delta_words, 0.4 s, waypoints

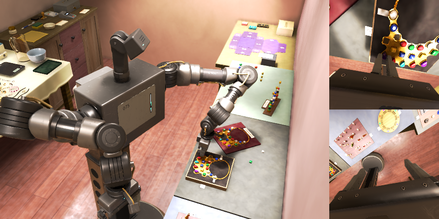R -123 803 548, 0 100 0, -66 0 -75, 110. L 205 1157 1172, -8 100 4, -36 0 -93, 13. Camera 1206, 0 60 80, 100 0 0

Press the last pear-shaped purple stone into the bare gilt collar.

R right 0 tipaway 0 L left 1 down 11 close 13
